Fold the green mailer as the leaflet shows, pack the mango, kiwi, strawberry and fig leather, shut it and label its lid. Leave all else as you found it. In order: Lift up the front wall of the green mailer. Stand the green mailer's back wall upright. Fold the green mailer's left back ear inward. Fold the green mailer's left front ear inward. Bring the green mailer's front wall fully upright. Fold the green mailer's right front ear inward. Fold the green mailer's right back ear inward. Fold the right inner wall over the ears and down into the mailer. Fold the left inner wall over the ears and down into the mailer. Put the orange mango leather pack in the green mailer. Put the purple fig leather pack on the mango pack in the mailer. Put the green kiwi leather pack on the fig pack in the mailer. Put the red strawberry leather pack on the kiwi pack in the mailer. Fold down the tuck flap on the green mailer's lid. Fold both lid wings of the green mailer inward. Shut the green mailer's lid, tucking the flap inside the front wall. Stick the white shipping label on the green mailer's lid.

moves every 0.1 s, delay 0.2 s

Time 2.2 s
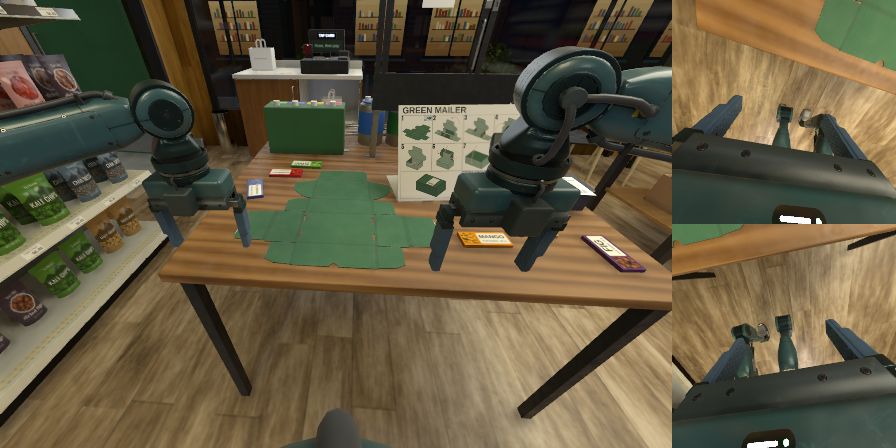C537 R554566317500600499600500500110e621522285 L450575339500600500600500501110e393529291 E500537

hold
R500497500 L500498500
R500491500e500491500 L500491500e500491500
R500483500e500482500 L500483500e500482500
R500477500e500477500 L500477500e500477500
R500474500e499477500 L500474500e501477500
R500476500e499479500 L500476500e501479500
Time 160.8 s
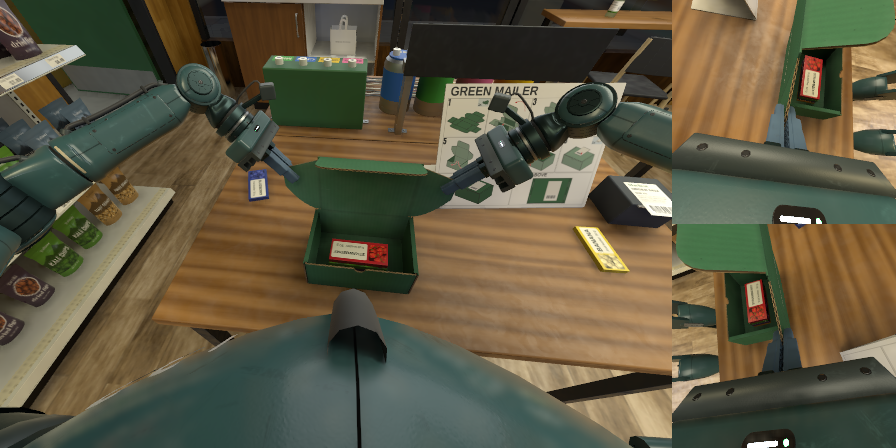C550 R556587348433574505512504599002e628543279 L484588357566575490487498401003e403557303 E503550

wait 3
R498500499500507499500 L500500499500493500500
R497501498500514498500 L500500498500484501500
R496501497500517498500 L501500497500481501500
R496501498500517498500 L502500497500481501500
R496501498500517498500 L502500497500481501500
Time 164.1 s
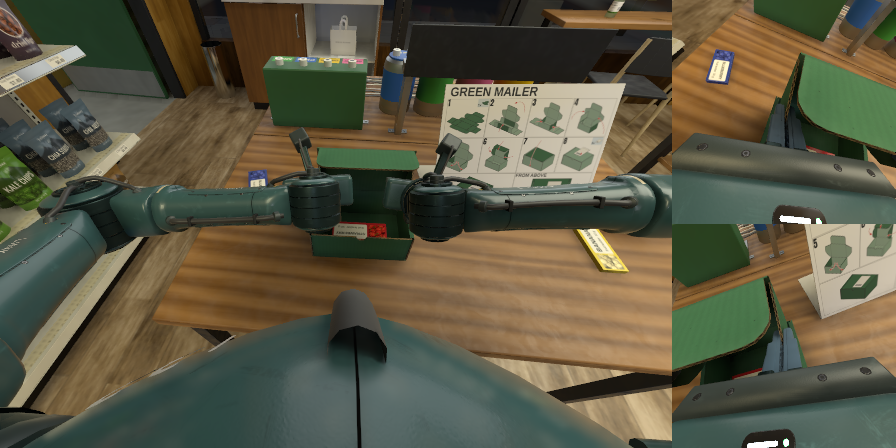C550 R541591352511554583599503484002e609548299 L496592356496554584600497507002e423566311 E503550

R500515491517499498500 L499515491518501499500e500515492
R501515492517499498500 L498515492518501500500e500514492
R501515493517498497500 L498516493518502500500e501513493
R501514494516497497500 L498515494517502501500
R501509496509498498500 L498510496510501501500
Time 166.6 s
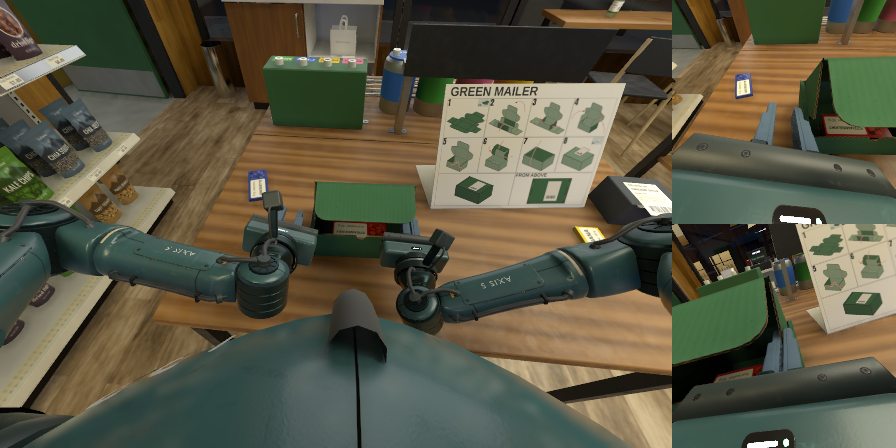C550 R541601346509509599599505491002e605565297 L482596342500541591595528487022e408568302 E503550

L494492507487507512500
L496492506487508512507
L499490504487509511500
L502489502487509511504
L503489501487509511500
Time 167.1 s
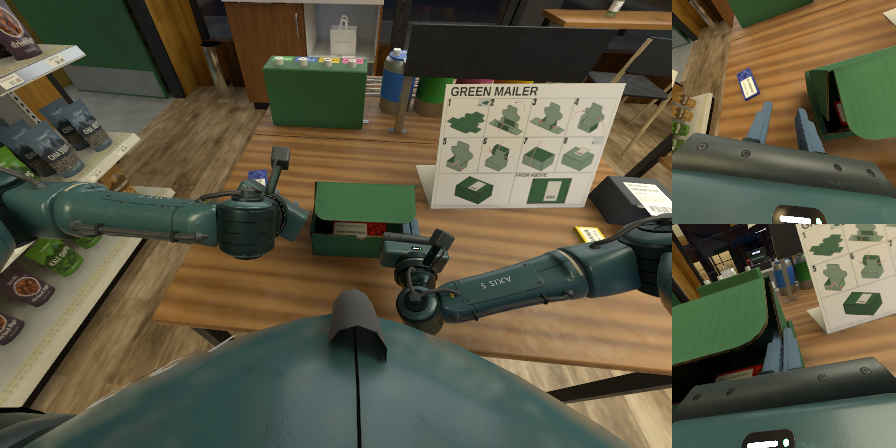C550 R541601346509509599599505490002e605565297 L479592346500562578584543466033e404555304 E503550

L504489501487510510505e505477507
L503488501487510509500e503480505
L503488501487511509504e503484504
L504489501487511508500e506483505
L505489500487512508506e508484506
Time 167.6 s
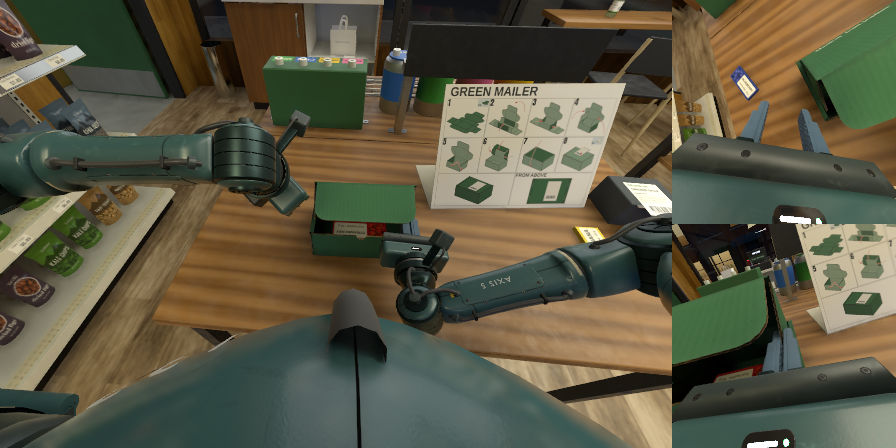C550 R541602346509509599599505491002e605566297 L480586347500579561567546441046e405545307 E503550

L509490499487512507500
L514491499487512506506
L517493498487513506500
L518493498487513506505
L518493498487513505500
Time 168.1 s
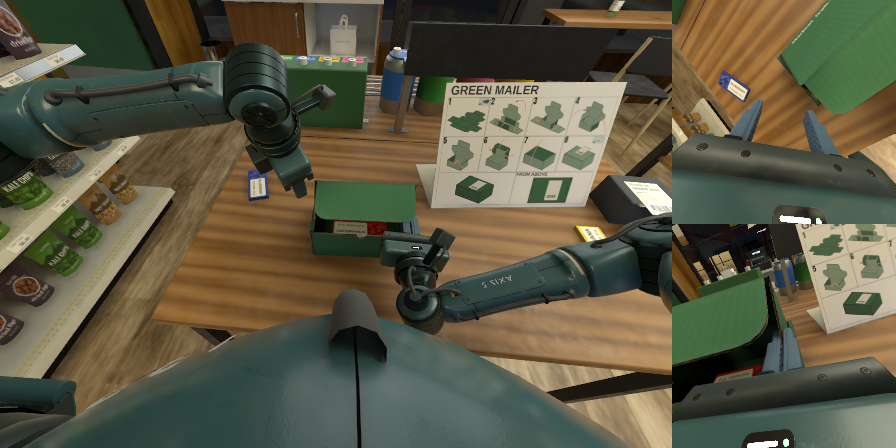C550 R541601346509509599599505490002e605565297 L485579347500592540546536418058e411536311 E503550

L518493498487513504506
L519494498487513503500
L521497498488514503505
L528503499488514502500
L534509499487514501506
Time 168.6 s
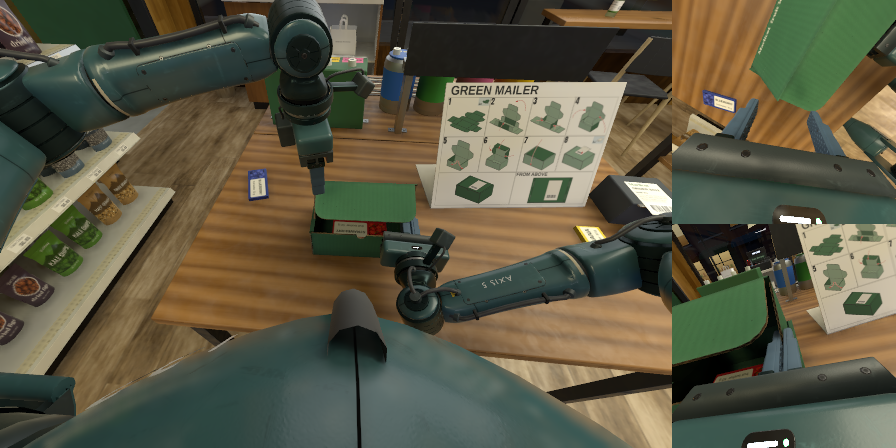C550 R541601346509509599599505490002e605565297 L494576346500598519524518405069e423533316 E503550

L536512499487514500500
L533512499488513500500
L520507499493508500500
L507503500
hold
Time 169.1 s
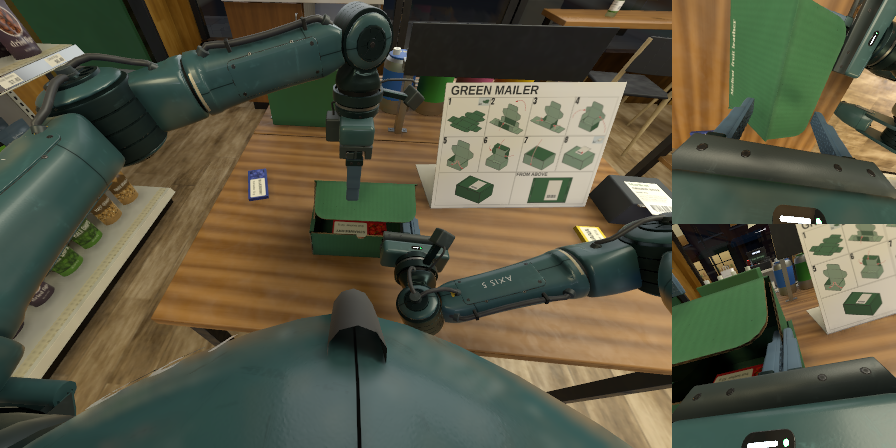C550 R541601345509509599599504491002e605565297 L513580345499600493496493400080e443536320 E503550

L500500500
L500501500500500500495
L500507501
L500514501500500500495
L500517500
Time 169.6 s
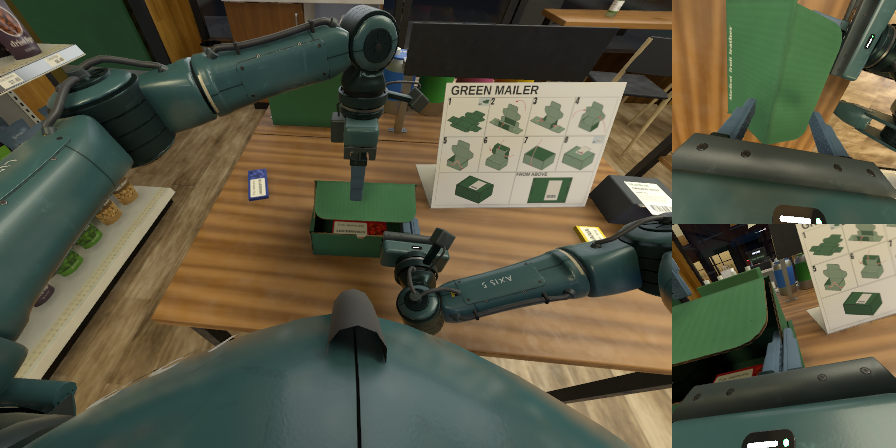C550 R541601346509509599599505491002e605565297 L513581345500600493495493400075e445537320 E503550

R500501500500500500516 L500516500e499504500
L500511501
hold
hold
R500499498
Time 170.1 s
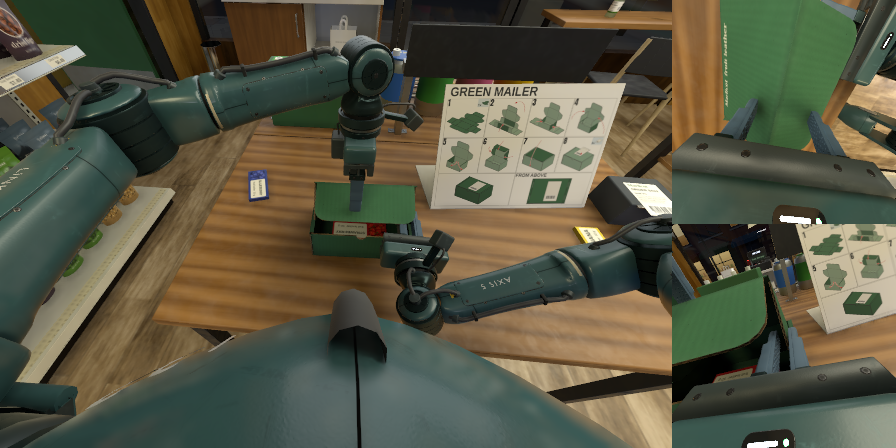C550 R541602345509509599599504491018e605565297 L513589345500600493495493400070e445540320 E503550

R498498483e503511492
R497497468e505523483
R496497461e505528479
R499497463e506526478 L500502500501501500500
R515496476e520514471 L500508501505501500500
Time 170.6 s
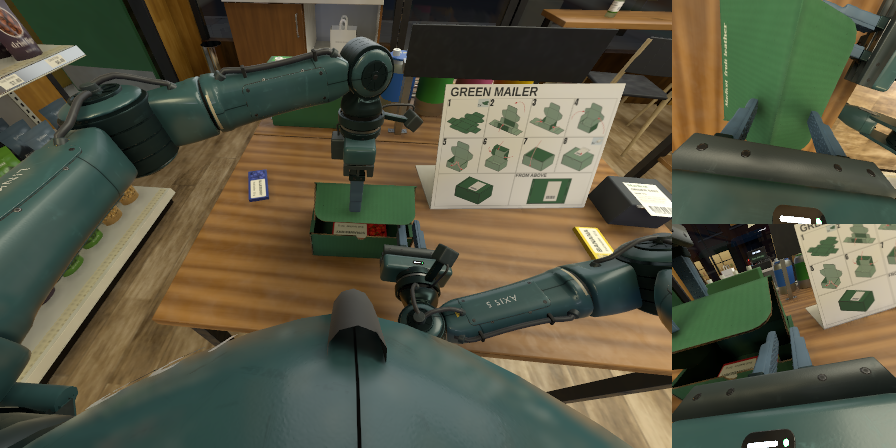C550 R540601336509509599599505491018e606570293 L513589346500600493495493400070e444540320 E503550

R532495490e534495468 L500515503511500499500
R540494497e538480471 L500518505513499499500
R537495498e533476474 L500519505514500499493
R523497499 L500517505514500499500
L500514504514500499500
